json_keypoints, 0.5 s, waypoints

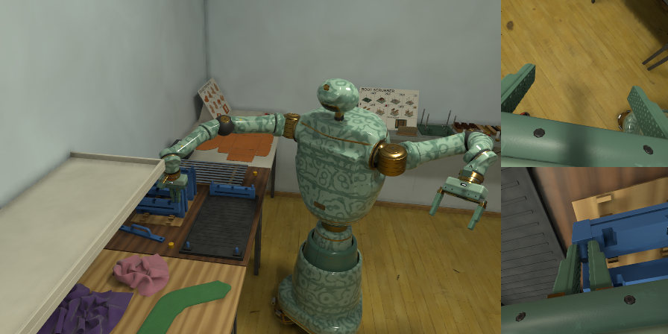R 598 -435 135, -11 -7 -99, 58 -81 -1, 11. L 243 526 343, 63 0 -78, -18 -97 -15, 110. Base. Camera 1374 756 1004, -64 -62 -46, -70 71 2
{"right": {"points": [612.1, -426.0, 253.5, 589.4, -422.1, 134.7, 607.3, -447.3, 134.5]}, "left": {"points": [167.5, 525.7, 435.7, 231.6, 462.8, 333.0, 255.0, 589.2, 352.4]}, "base": [0.0, 0.0, 0.000]}

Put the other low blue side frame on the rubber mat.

{"right": {"points": [617.7, -409.9, 389.6, 604.5, -407.8, 269.9, 610.2, -427.0, 270.6]}, "left": {"points": [167.4, 525.9, 435.6, 231.5, 462.9, 332.9, 254.9, 589.3, 352.2]}}
